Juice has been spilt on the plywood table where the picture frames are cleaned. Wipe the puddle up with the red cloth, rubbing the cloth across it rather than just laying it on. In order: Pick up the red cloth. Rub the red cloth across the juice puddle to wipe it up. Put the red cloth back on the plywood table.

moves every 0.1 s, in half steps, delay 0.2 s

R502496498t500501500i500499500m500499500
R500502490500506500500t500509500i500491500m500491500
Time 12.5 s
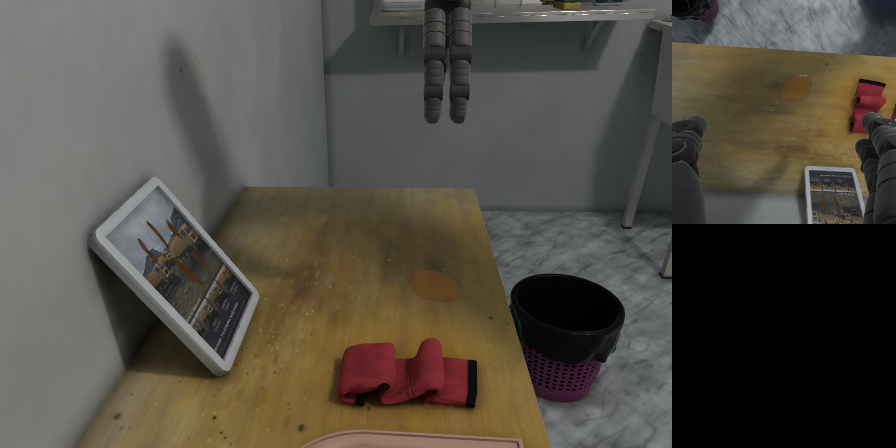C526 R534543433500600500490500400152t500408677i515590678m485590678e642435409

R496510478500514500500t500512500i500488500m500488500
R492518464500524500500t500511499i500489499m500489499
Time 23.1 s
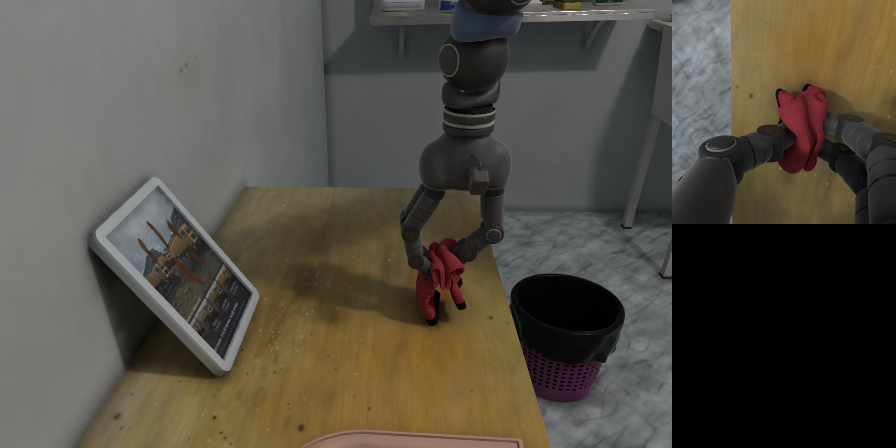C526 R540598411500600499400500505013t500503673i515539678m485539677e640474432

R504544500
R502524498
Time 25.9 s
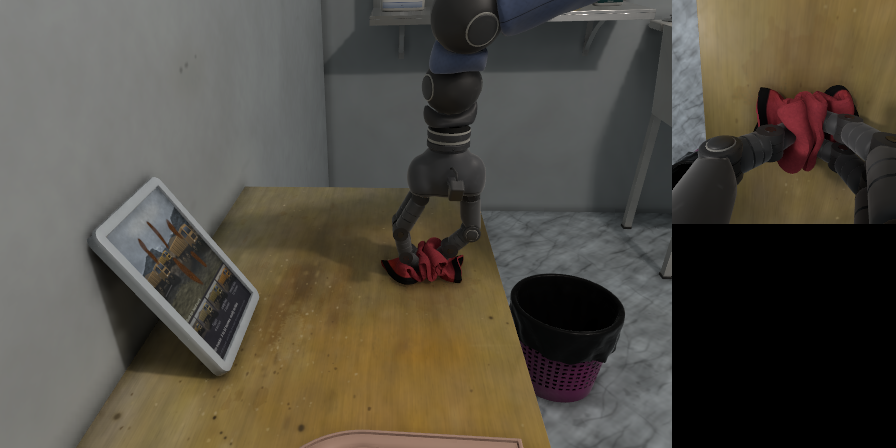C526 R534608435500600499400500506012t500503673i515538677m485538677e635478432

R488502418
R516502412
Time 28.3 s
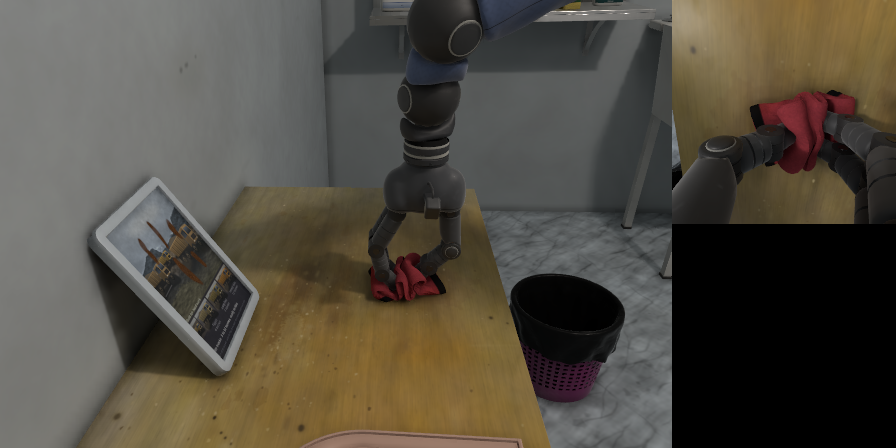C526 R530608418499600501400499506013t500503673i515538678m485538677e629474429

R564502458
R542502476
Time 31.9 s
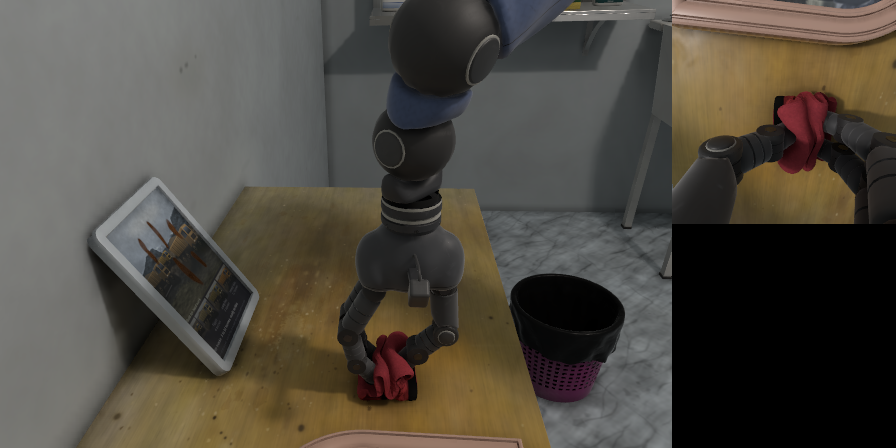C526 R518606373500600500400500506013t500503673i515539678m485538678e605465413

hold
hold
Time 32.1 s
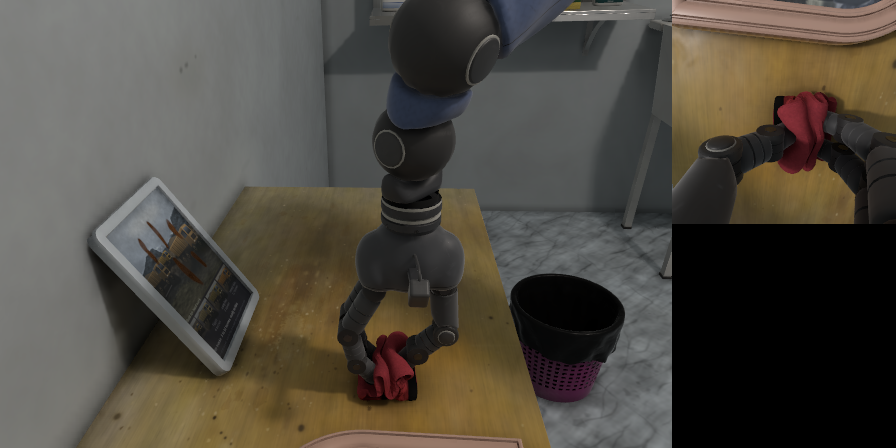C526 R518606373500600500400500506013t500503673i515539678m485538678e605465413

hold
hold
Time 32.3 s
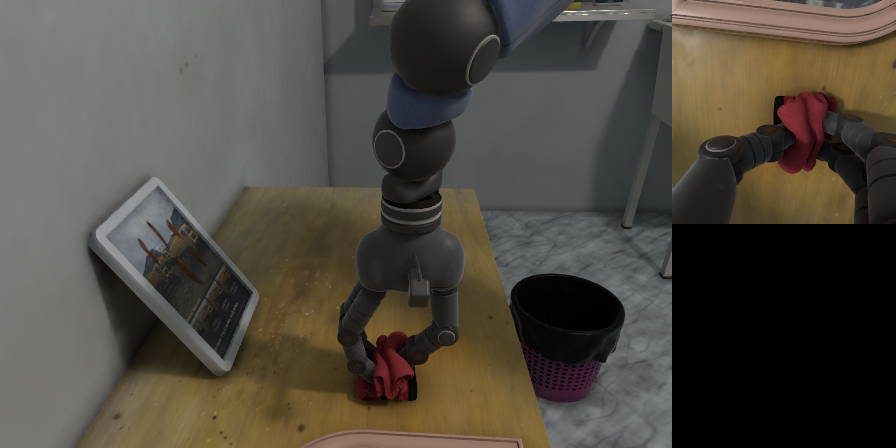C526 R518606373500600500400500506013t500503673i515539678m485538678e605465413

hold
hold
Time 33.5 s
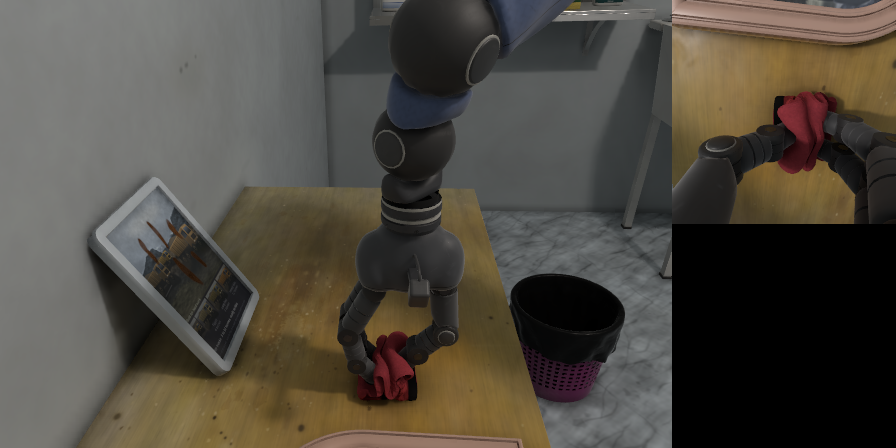C526 R518606373500600500400500506013t500503673i515539678m485538678e605465413

hold
hold
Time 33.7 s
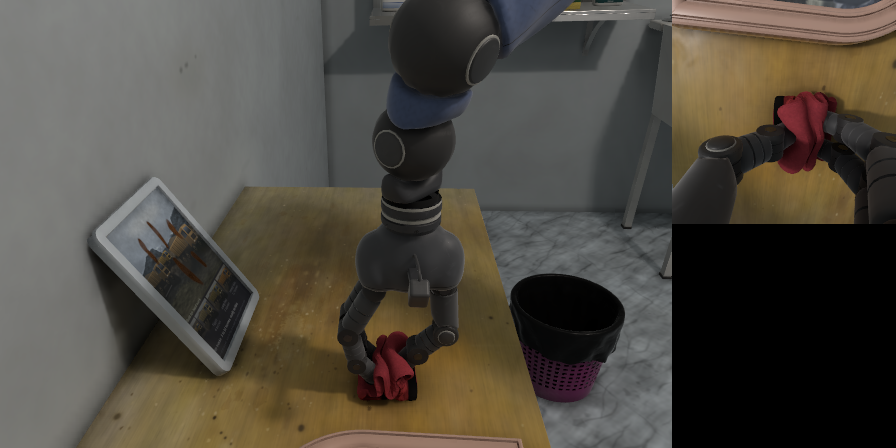C526 R518606373500600500400500506013t500503673i515539678m485538678e605465413

hold
hold
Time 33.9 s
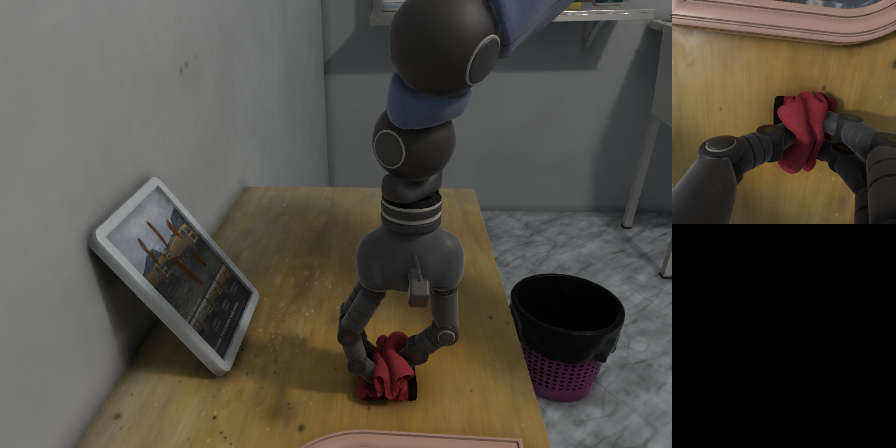C526 R518606373500600500400500506013t500503673i515539678m485538678e605465413

hold
hold
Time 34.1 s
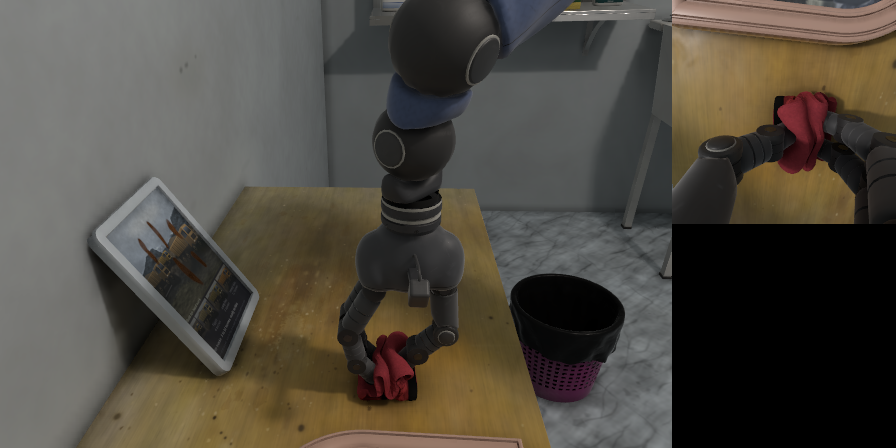C526 R518606373500600500400500506013t500503673i515539678m485538678e605465413

hold
hold
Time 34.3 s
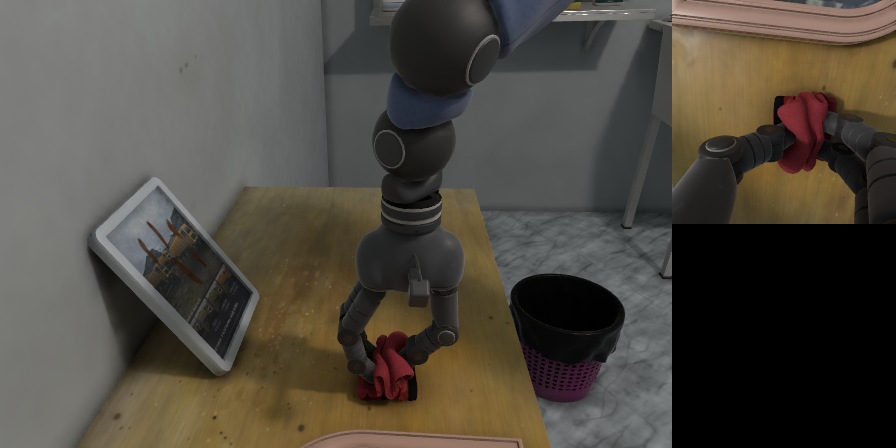C526 R518606373500600500400500506013t500503673i515539678m485538678e605465413

hold
hold
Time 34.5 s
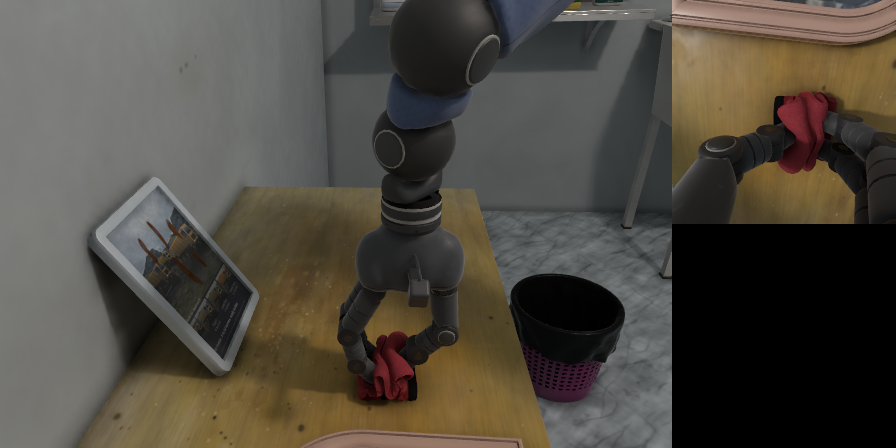C526 R518606373500600500400500506013t500503673i515539678m485538678e605465413

hold
hold
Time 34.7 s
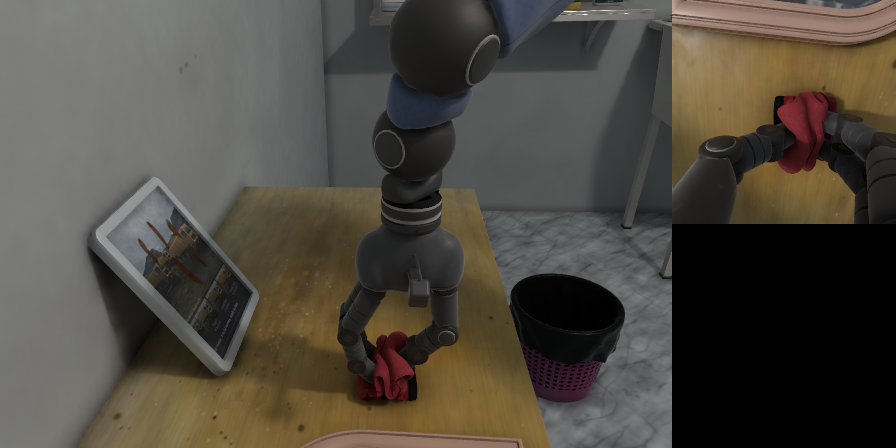C526 R518606373500600500400500506013t500503673i515539678m485538678e605465413

hold
hold
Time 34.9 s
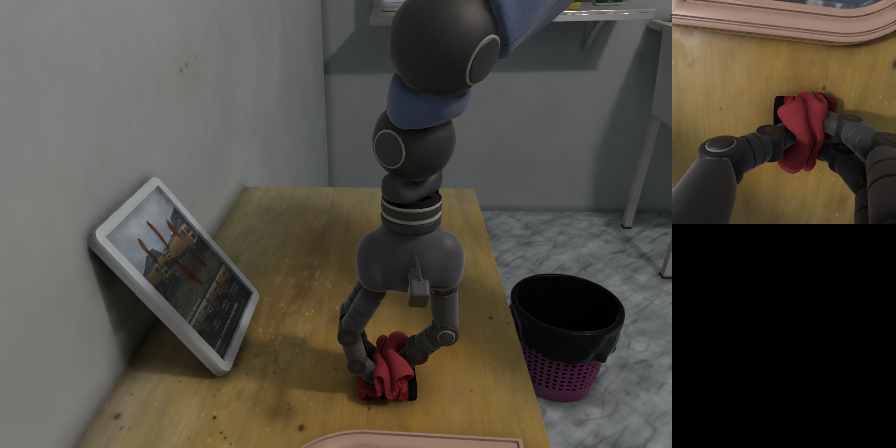C526 R518606373500600500400500506013t500503673i515539678m485538678e605465413

hold
hold
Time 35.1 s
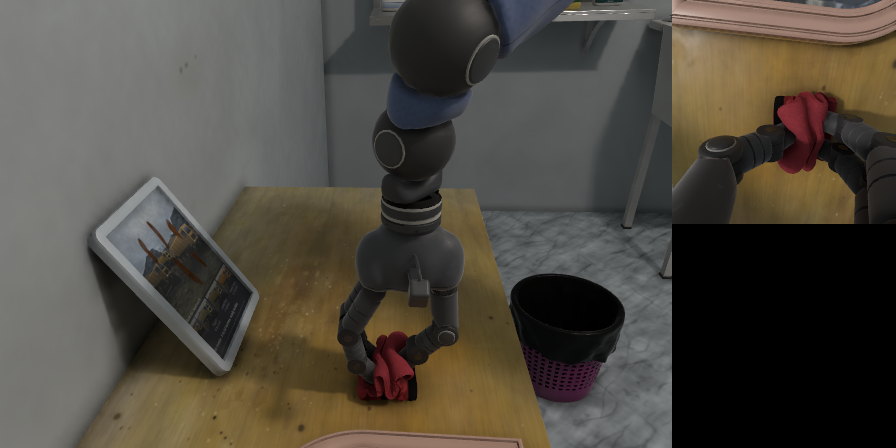C526 R518606373500600500400500506013t500503673i515539678m485538678e605465413

hold
hold
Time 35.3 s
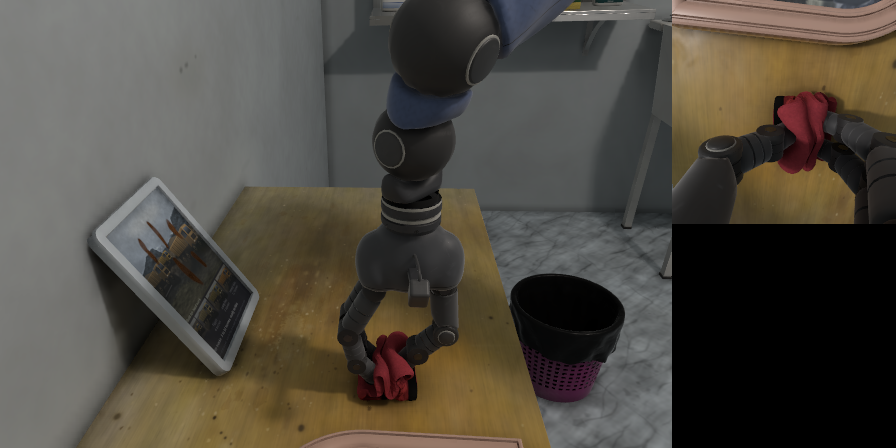C526 R518606373500600500400500506013t500503673i515539678m485538678e605465413

Rt500513492i500484497
Rt500494500i500492499m500492499
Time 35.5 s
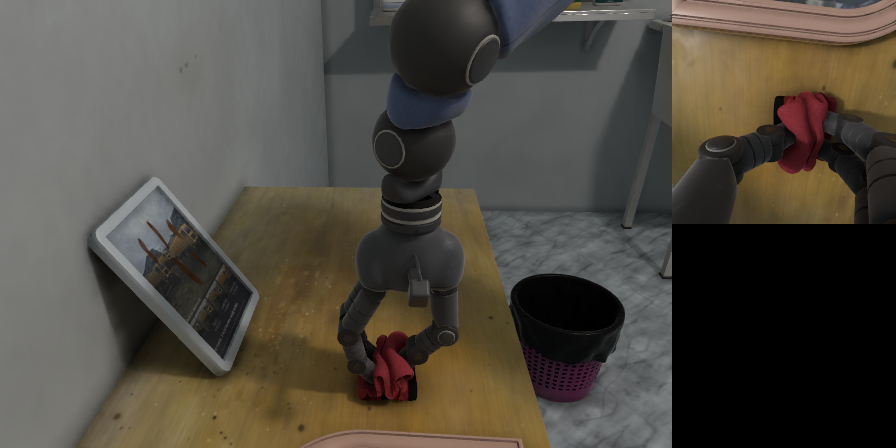C526 R518606373500600500400500506013t500503673i515539678m485538678e605465413

Rt500469504i500503500m500503500
Rt500456504i500510500m500510500
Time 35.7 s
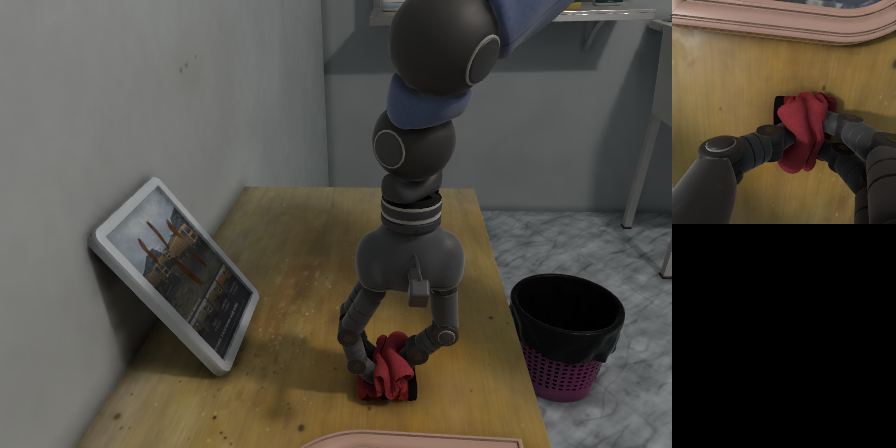C526 R518606373500600500400500506015t500501673i515538678m485538678e605465413

Rt500460502i500512500m500512500
Rt500473499i500510500m500511500
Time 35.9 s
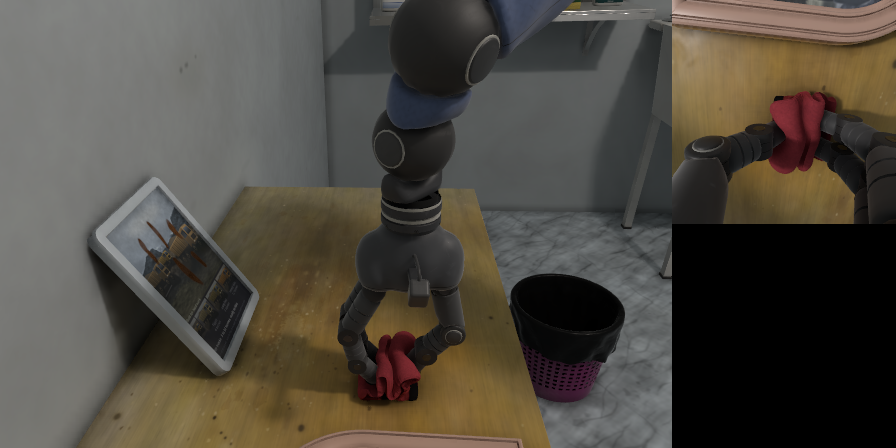C526 R518606373500600500400500506043t500475677i515541678m485540678e604465413

Rt500488499i500507500m500508500
Rt500496500m500505501
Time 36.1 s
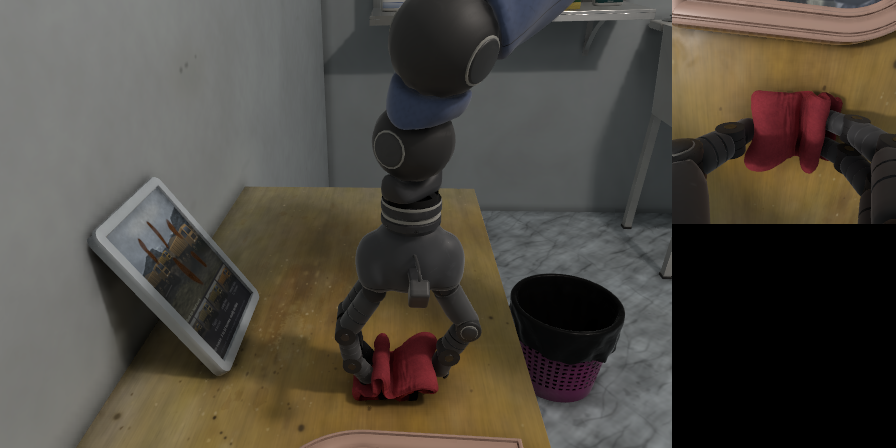C526 R518606373500600500400500506071t500454677i515548678m485548678e604465413

R500488498
R500464498t500502500i500500501m500500501
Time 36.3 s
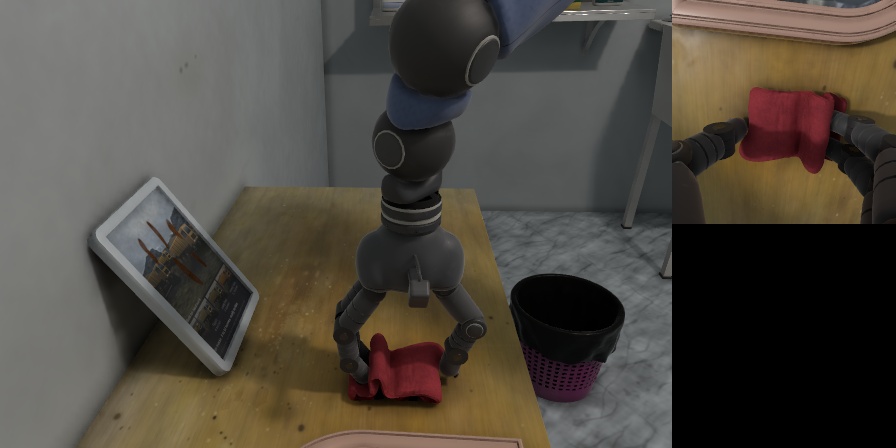C526 R518606373500600500400500506079t500450676i515551678m485551678e604465413

R504434498t500506499i500495500m500495499
R512406494t500510499i500491500m500490499
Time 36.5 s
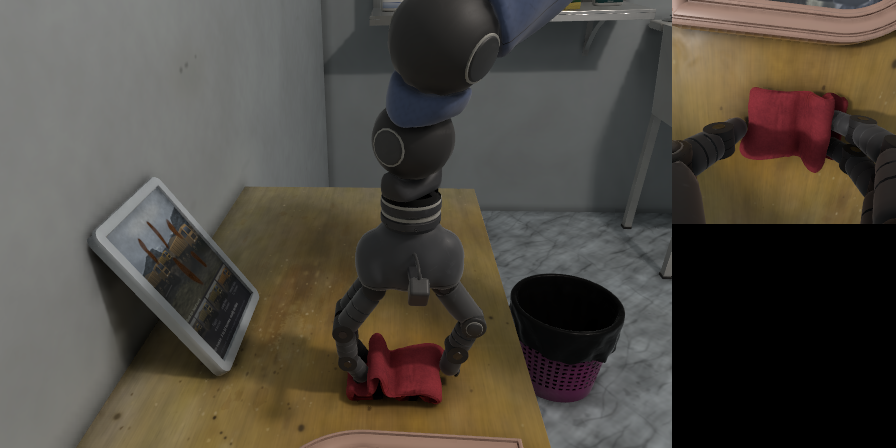C526 R518604373500600500400500506079t500450677i515552678m485552678e605464413

R524392488t500498500i500497500m500497500
R544396478e552466506
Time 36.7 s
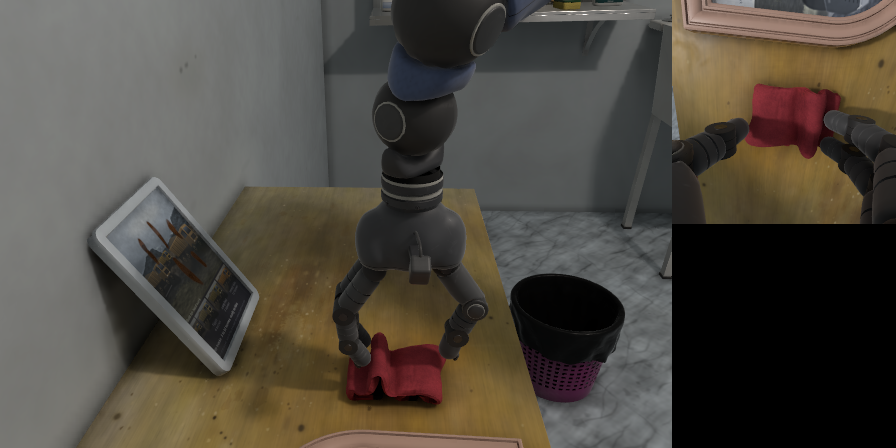C526 R519595373500600500400500506069t500455676i515547678m485547678e609460413

R556412474
R558432474
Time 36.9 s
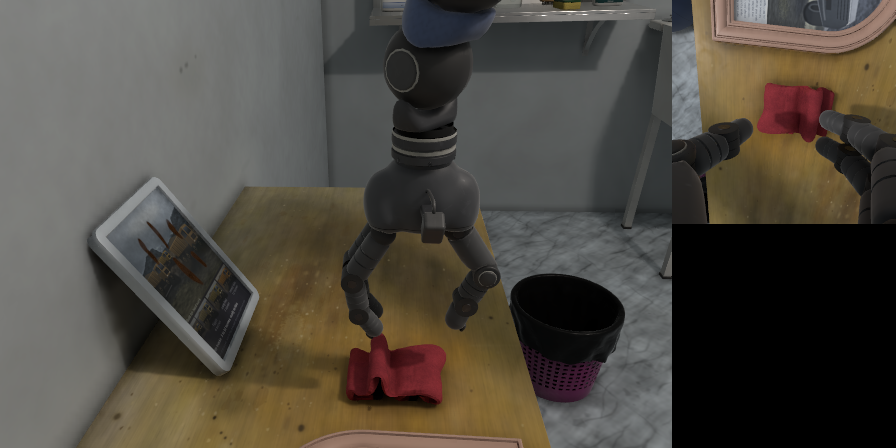C526 R523584371499600500400499506071t500453676i515547678m485547678e615455413

R546452478i500501500
R526476486
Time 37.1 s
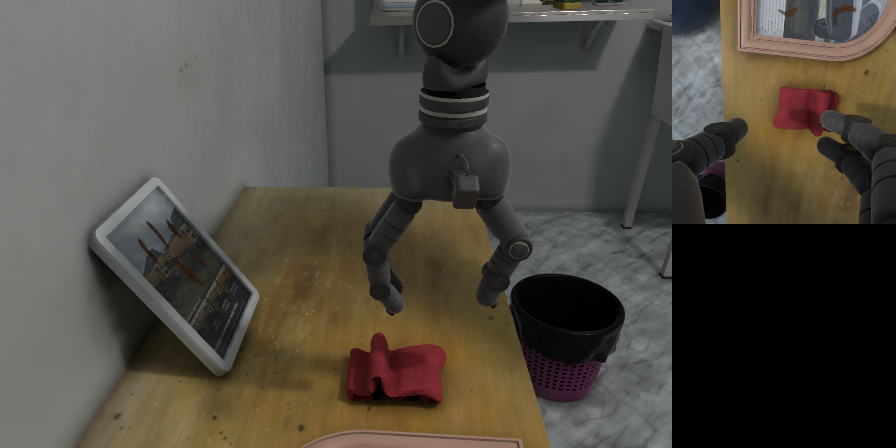C526 R528577369499600500400499506074t500451676i515547678m485547678e621453415

hold
hold
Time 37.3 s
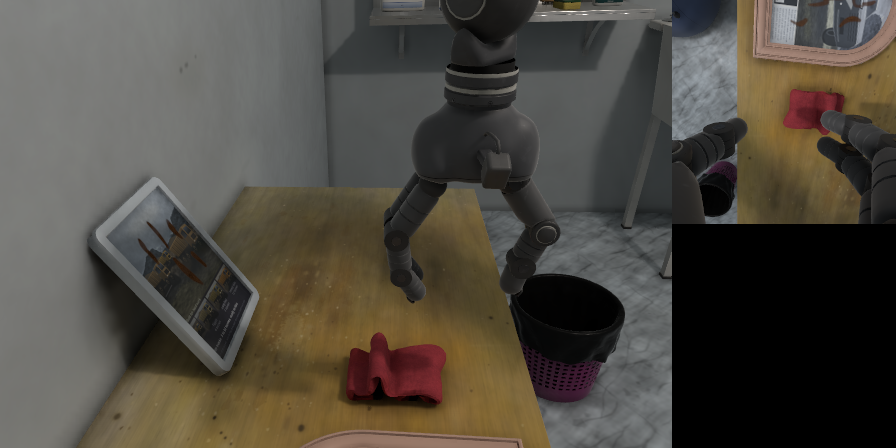C526 R532574367499600500400499506074t500450676i515547678m485547678e624452415

hold
hold
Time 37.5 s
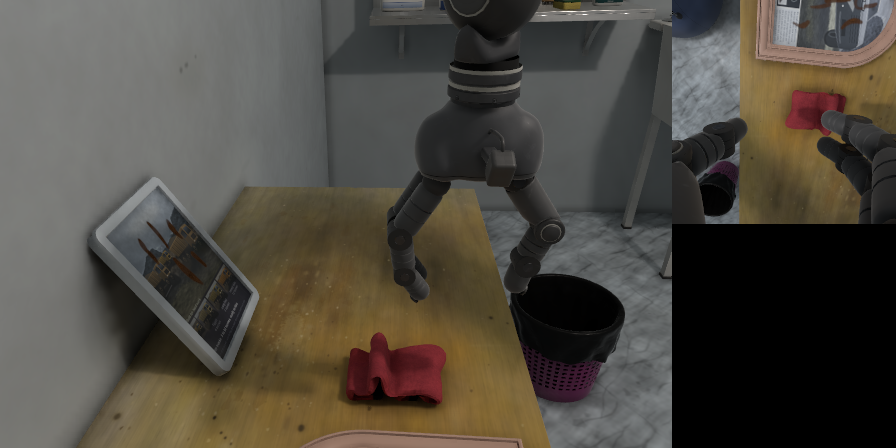C526 R531574367500600500400500506074t500450676i515548678m485547678e623452415

hold
hold
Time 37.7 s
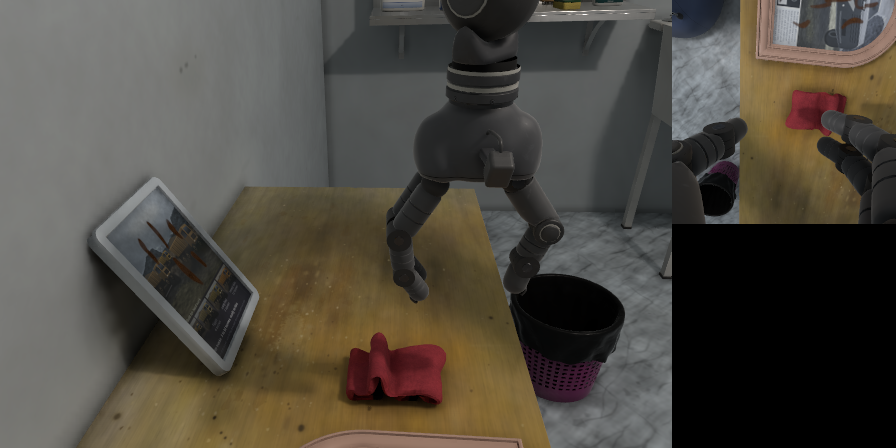C526 R532574367500600500400500506074t500450676i515548678m485547678e623452415

hold
hold
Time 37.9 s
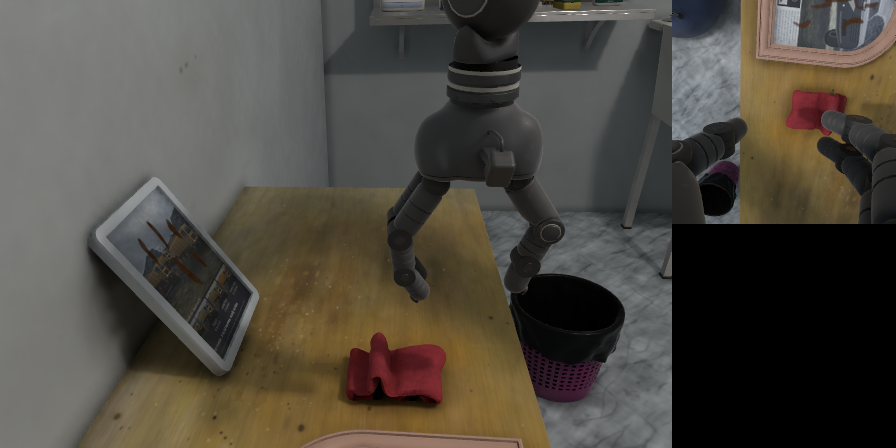C526 R532574367500600500400500506074t500450676i515548678m485547678e623452415

hold
hold
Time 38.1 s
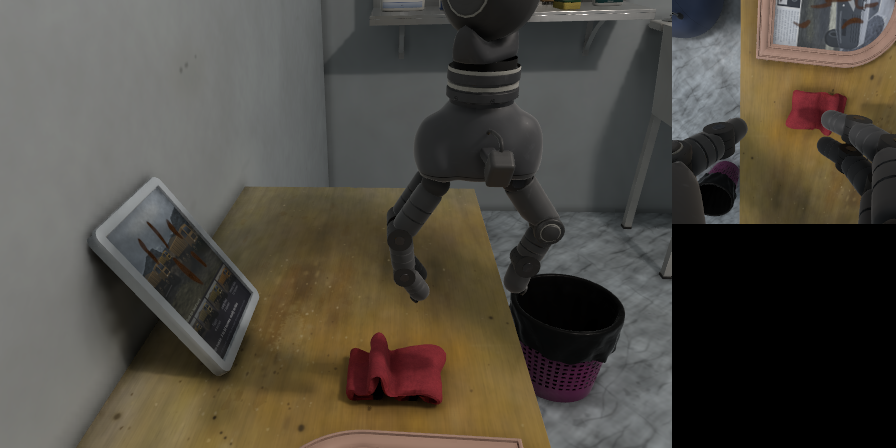C526 R532574367500600500400500506074t500450676i515548678m485547678e623452415

hold
hold
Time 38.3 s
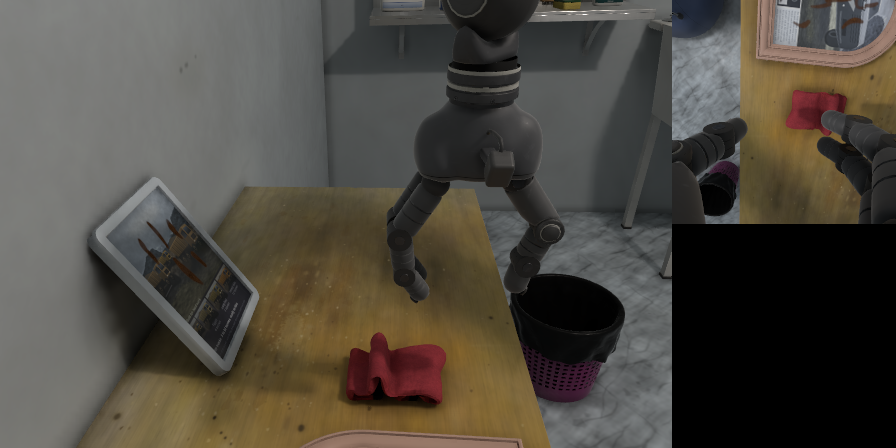C526 R532574367500600500400500506074t500450676i515548678m485547678e623452415

hold
hold
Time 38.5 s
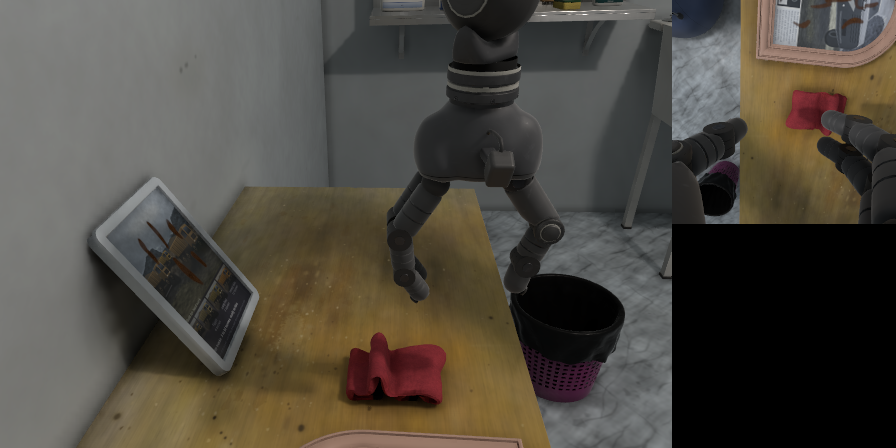C526 R532574367500600500400500506074t500450676i515548678m485547678e623452415

hold
hold
